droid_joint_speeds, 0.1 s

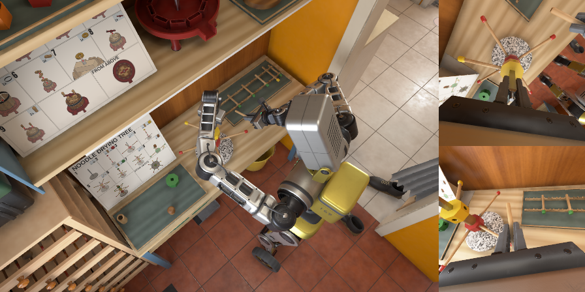R joints 59 53 -79 136 18 -80 -102, 444 -151 199, 76 8 -64, 10 -99 0, 9. L joints 101 7 -99 64 -77 88 -21, 522 12 260, 0 0 -100, -97 -23 0, 14. Torso joints 490. Base. Camera 41 527 1471, 29 -33 -90, -78 -62 -2

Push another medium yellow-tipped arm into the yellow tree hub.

[-0.06, -0.84, -0.23, 0.05, -0.28, -0.59, 0.11, 1.00, 0.00, 0.00, 0.00, 0.00, 0.00, 0.00, 0.00, 1.00, 0.000, 0.000, 0.000, 0.00]
